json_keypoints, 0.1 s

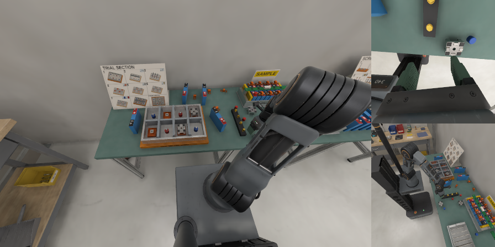R 336 -261 136, 1 0 -100, 25 -97 0, 70. Base. Head -5 56. Camera 11 160 718, 56 -5 -83, -9 -100 0
{"arm": {"points": [335.0, -260.6, 256.0, 324.7, -217.3, 135.8, 347.4, -304.2, 136.1]}, "base": [0.0, 0.0, 0.000], "head": [-0.088, 0.972]}

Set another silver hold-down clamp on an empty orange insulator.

{"arm": {"points": [325.9, -310.1, 238.4, 321.6, -266.0, 118.2, 331.0, -355.4, 118.6]}, "head": [-0.089, 0.970]}
